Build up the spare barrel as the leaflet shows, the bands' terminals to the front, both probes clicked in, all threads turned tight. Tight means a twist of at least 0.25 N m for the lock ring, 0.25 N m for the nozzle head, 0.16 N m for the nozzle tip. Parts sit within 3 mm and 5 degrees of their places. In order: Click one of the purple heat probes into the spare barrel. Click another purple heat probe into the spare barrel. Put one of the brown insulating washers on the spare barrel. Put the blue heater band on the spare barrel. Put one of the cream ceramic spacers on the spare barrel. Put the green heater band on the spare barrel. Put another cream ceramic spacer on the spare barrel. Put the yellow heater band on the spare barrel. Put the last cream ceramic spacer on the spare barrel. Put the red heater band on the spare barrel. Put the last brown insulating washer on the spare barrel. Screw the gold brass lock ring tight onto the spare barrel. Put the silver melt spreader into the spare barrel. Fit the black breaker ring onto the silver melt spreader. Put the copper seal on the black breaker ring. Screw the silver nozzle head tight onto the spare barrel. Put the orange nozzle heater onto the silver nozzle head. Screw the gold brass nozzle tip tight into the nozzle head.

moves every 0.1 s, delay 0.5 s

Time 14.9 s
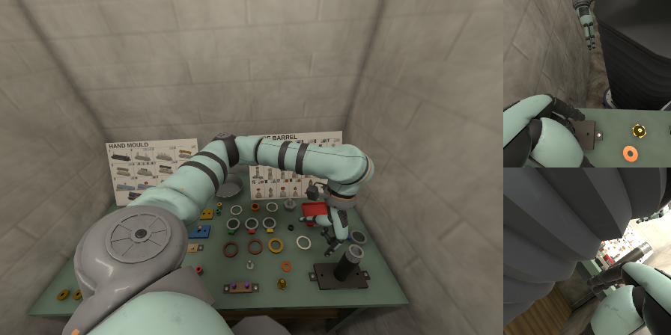C538 R553655220498593536480464591080t513490603i518589604m503590605e515601132 L531606309452586520448454573061t513510603i513411604m505463563e475564347 E545536

L458519488490519495500e459515482
L462515487491517495500e464510483
L468511488492514496500e469505484
L473508489493512497500e475503486
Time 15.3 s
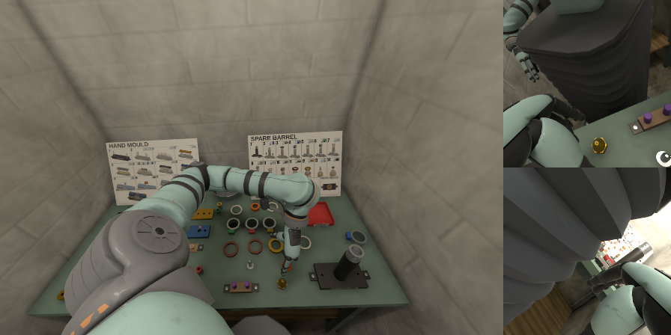C538 R553655220498593536480464591080t513490603i518589604m503590605e516601132 L508625307467593517481476595061t513510603i513411604m505463563e452583342 E545536

L479505491495509497500e480501489
L484503493496507498500e485501492
L490501495498505499500
L496499497499502500500
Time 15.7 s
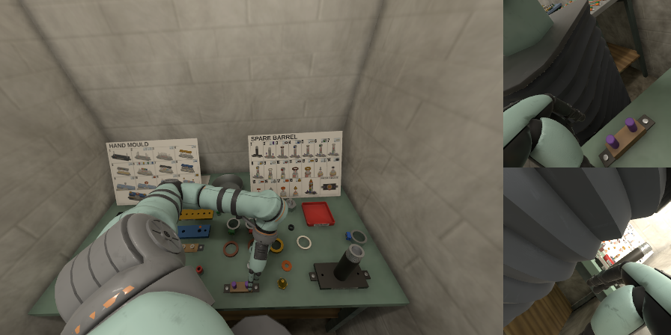C538 R553655220498593536480464591080t513490603i518589604m503590605e516601132 L490634301480597510508491599061t513510603i513411604m505463563e434590334 E545536

L499499499
L500499500
hold
hold
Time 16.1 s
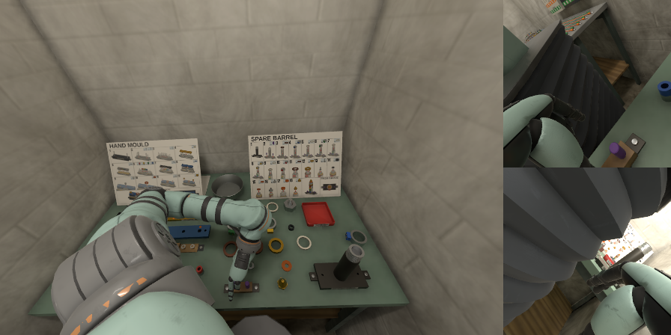C538 R553655221498593536480464591080t513490603i518589604m503590605e516601132 L480638297486599504523499597061t513510603i513411604m505463563e424591328 E545536

hold
hold
L501498500
L502498500
hold
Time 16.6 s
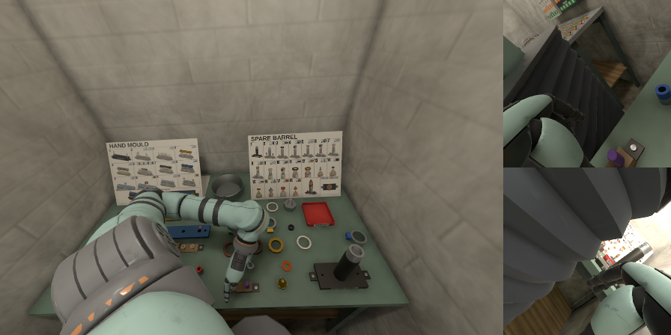C538 R553655220498593536480464591080t513490603i518589604m503590605e516601132 L479638296486599504525500597061t513510603i513411604m505463563e423591328 E545536

hold
L500498499
Lt500498501i500502501
L500500500t500493501i500507501
L500503500t500489501i500511501
L500504499t500488501i500511501
L500503499i500512500
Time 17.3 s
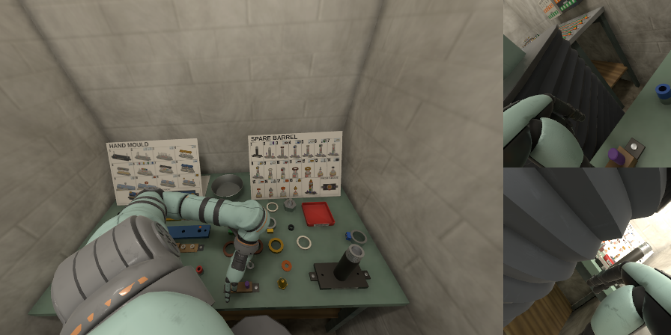C538 R553655220498593536480464591080t513490603i518589604m503590605e516601132 L479638296486599503525500597061t513510603i513411604m505463563e424591328 E545536

L501503499t500494499i500512500
L501503499t500496498i500511500
L500503499t500493499i500511500
L500503499t500490500i500505500
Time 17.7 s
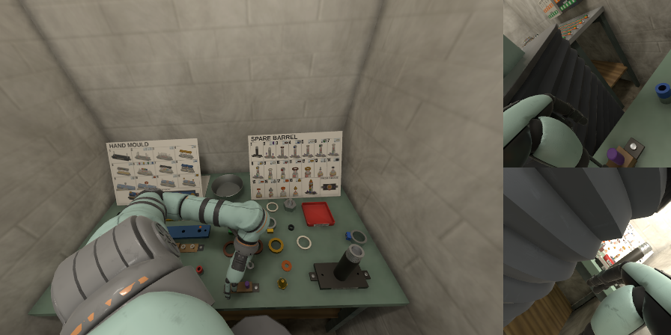C538 R553655220498593536480464591080t513490603i518589604m503590605e516601132 L479639296486599503525500597050t513504604i513420605m505463563e423591328 E545536

L500503500t500489500i500505500
L500503500t500498500i500504499
L500503500t500488498i501517496m500500498
L500503500t500498500i500501500m500501500
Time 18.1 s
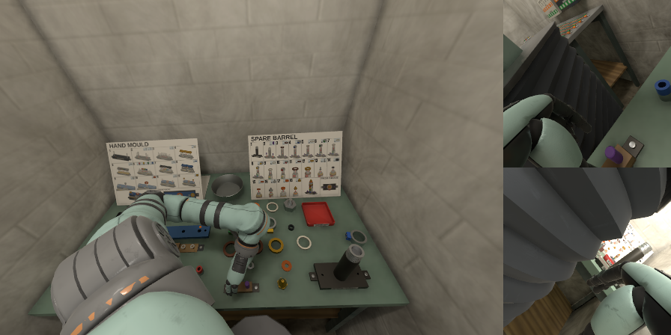C538 R553655220498593536480464591080t513490603i518589604m503590605e516601132 L479641296486599503525500597033t513494605i513434605m505463563e424593327 E545536

L500503500i500498501
L499503500t500501501i499492502m500500501
L499503500
L500503500t500499500
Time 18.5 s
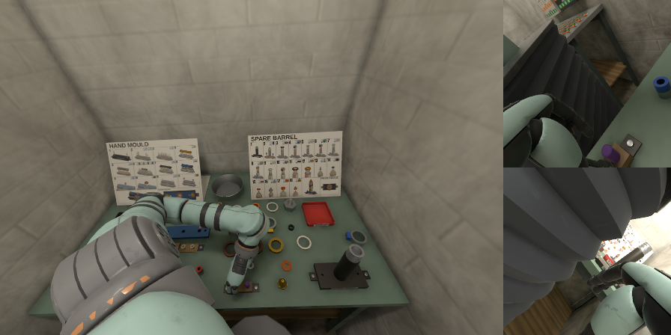C538 R553655220498593536480464591080t513490603i518589604m503590605e516601132 L479643296486599503525500597021t513485605i513441605m505463563e423594326 E545536

L500503499
L500504499
L500505500
L499506500
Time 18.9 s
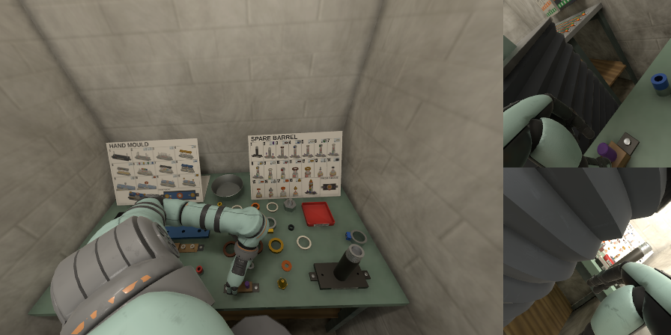C538 R553655220498593536480464591080t513490603i518589604m503590605e516601132 L479645296486599503525500597017t513482605i513442605m505464562e423595325 E545536

L499504500
hold
hold
Lt500497500i500503500
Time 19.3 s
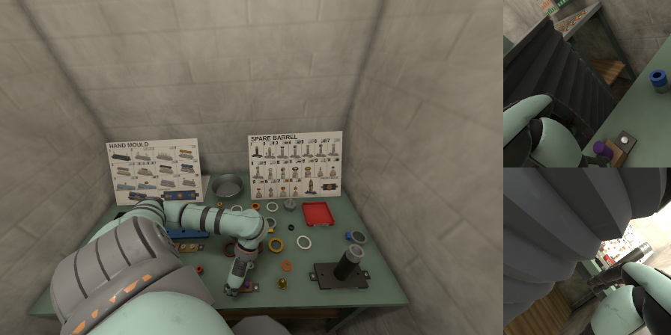C538 R553655220498593536480464591080t513490603i518589604m503590605e516601132 L479647296486599503525500597017t513481605i513441606m506463563e423596324 E545536

Lt500495500i500506500
Lt500495500
Lt499495500i500506500
Lt499496500i500506500
Lt500496500i501506500
Lt500495500i501506500
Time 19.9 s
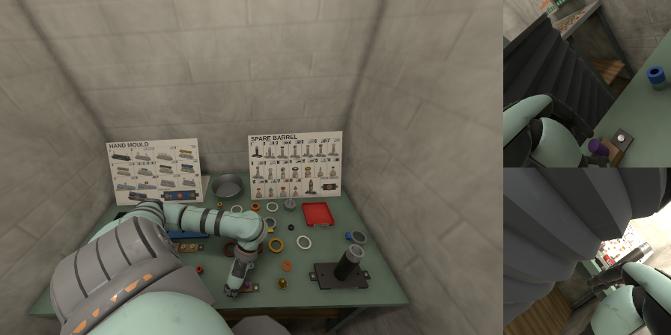C538 R553655220498593536480464591080t513490603i518589604m503590605e516601132 L478649296486599503525500597016t513481605i513441606m506463563e422597323 E545536

Lt500498499i500503499
Lt501493498i501508497m500500499
Lt501488496i502512495m500500497
Lt501486495i502514494
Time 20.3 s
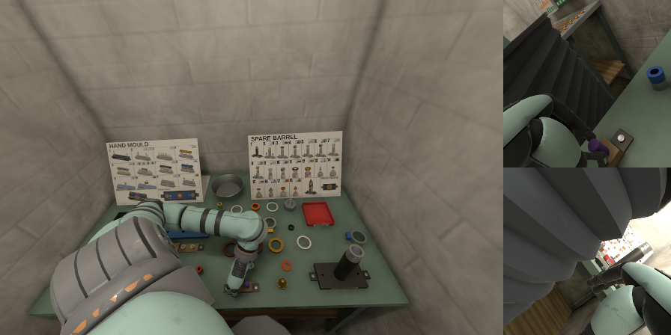C538 R553655220498593536480464591080t513490603i518589604m503590605e516601132 L478648296486599504525500597007t513475605i513448606m506463563e422597323 E545536

Li502513495m500500497
Lt501486495m500500497
Lt502486496
Lm500500497
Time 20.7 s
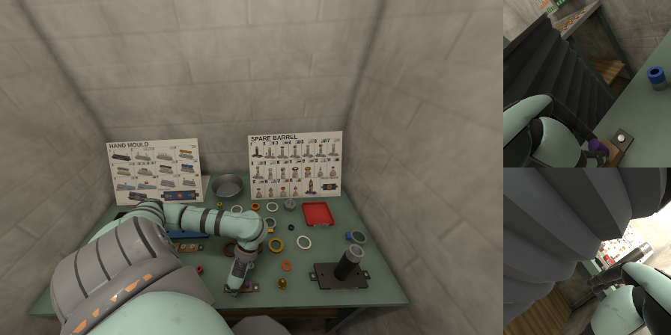C538 R553655220498593536480464591080t513490603i518589604m503590605e516601132 L478648296486599504525500597004t513474605i513451606m506463562e422597323 E545536

hold
L501494500
L501487500m500500498
L502479500500498500500e499491506
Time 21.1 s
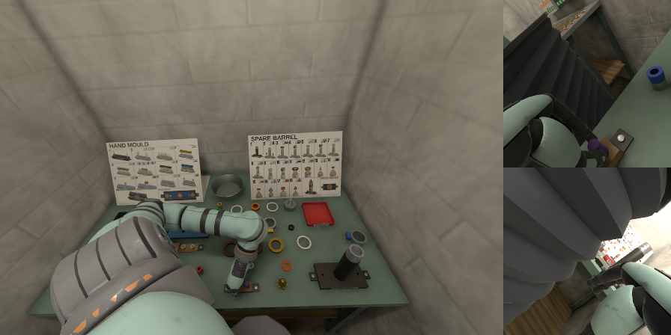C538 R553655220498593536480464591080t513490603i518589604m503590605e516601132 L478649296486599504525500597003t512473604i513452605m506463559e422597323 E545536

L505474500500495500500
L512476502500486500500m500500498
L519481503499478500500
L522485503499474500500
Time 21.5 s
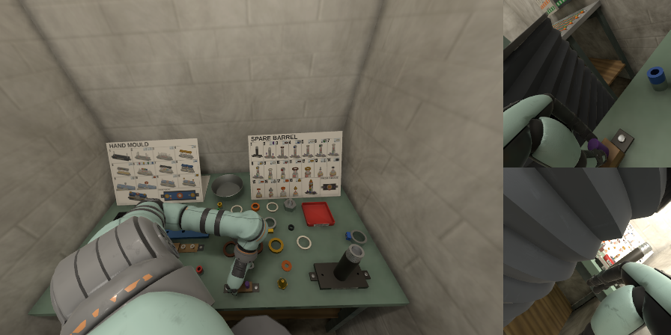C538 R553655220498593536480464591080t513490603i518589604m503590605e516601132 L478648296486599504525500597003t512473604i513452605m506463556e422597323 E545536

L525489503500473500500e500505497
L526492504500473500500e501509495
L527494504500473500500e502510495
L527496503500473499500e502511493
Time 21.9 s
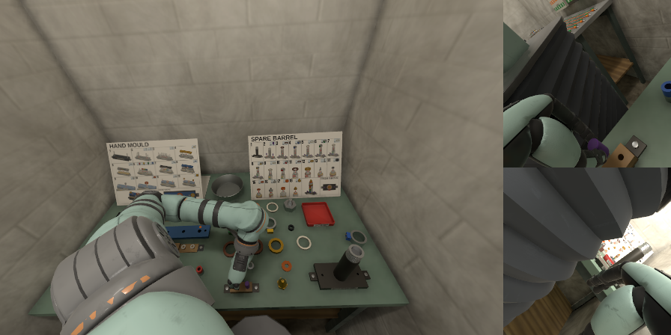C538 R553655221498593536480464591080t513490603i518589604m503590605e516601133 L481638296486599503514499599003t512473604i513452605m506463554e423592327 E545536

L527497503500474499500e503512492
L527498503500473499500e504513492
L527499503500473499500e505514491
L527500503500473500500e506515491
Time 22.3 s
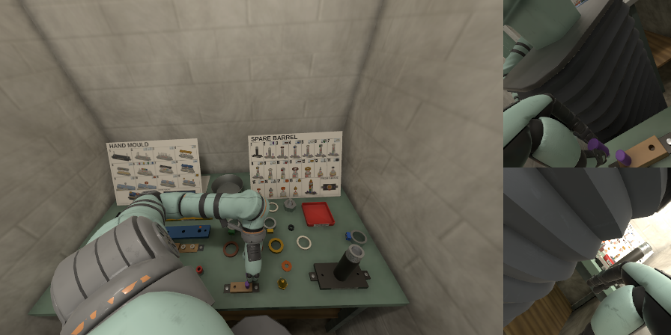C538 R553655220498593536480464591080t513490603i518589604m503590605e516601132 L492633298486599496474500597003t512473604i513452605m506463553e423593326 E545536

L527501503501473500500e508516490
L527502503501473499500e509517489
L527502502500473499500e511517488
L527503502500473500500e513518486
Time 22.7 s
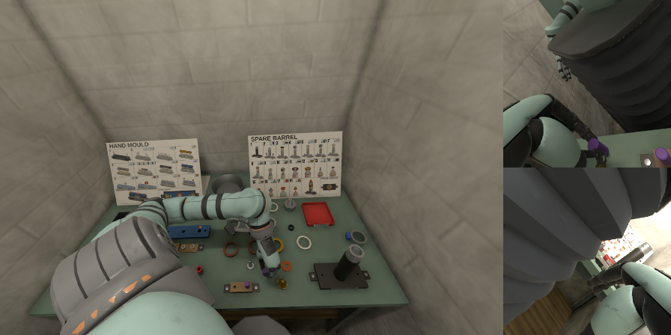C538 R553655220498593536480464591080t513490603i518589604m503590605e516601132 L504632299489599491438500578003t512473604i513452605m506463553e425598324 E545536

L527503503501473500500e516520485
L526504503501473499500e518521483
L526505502501474499500e520522481
L526505503501473500500e523521478
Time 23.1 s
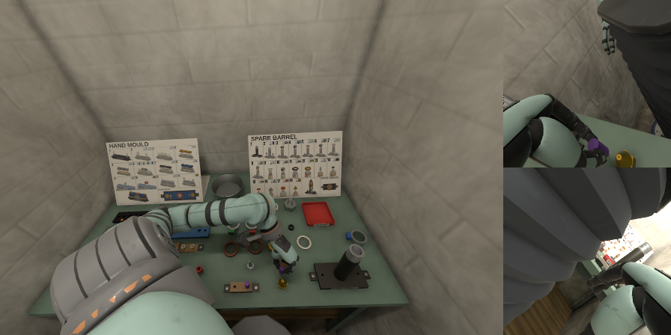C538 R553655220498593536480464591080t513490603i518589604m503590605e516601132 L516633301493599487412500547003t512473604i513452605m506463553e428604320 E545536

L526506503501473500500
L526508502501473500500
L525509502501473500500
L521512501501474500500
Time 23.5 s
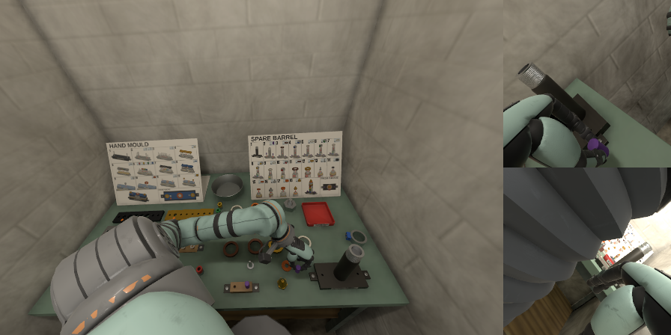C538 R553655220498593536480464591080t513490603i518589604m503590605e516601132 L527635302499599485400500507003t512473604i513452605m506463553e436613314 E545536

L517514501501477500500
L510509500501485500500
hold
hold
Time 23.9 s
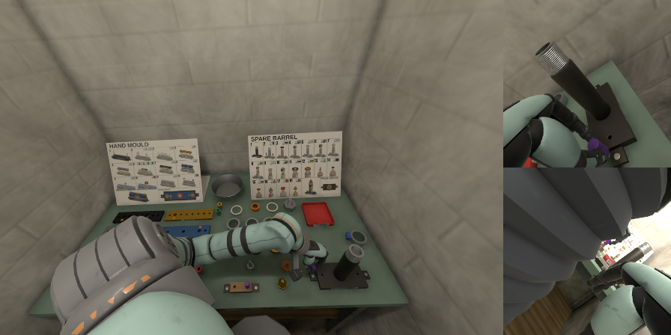C538 R553655221498593536480464591080t513490603i518589604m503590605e516601133 L539638304504599486406499467003t512473604i513452605m506463553e447621305 E545536

hold
L499499500501500500500
L500500500
L500503500501500499500
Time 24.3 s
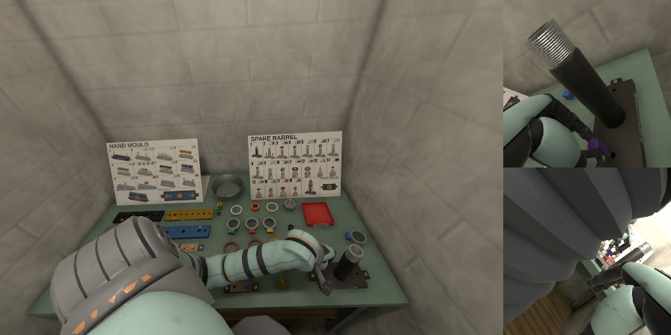C538 R553655221498593536480464591080t513490603i518589604m503590605e516601133 L547643305508599488421499439003t512473604i513452605m506463553e455627294 E545536

L499506501
L498507501501500500500
L499507500
L500504500
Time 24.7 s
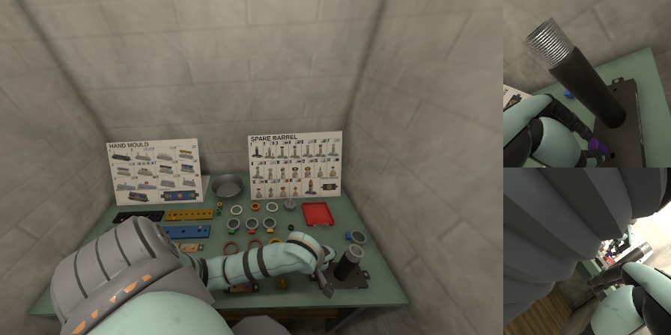C538 R553655221498593536480464591080t513490603i518589604m503590605e516601133 L547643305509599489421500438003t512473604i513452605m506463553e455627294 E545536

hold
L500503500
hold
L499502500
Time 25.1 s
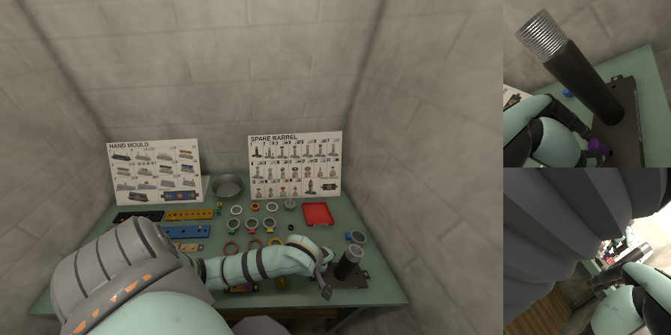C538 R553655221498593536480464591080t513490603i518589604m503590605e516601133 L546646305509599491421501438003t512473604i513452605m506463553e454627294 E545536

L499498500
L500493500t503486495m500499499
L500493500
hold
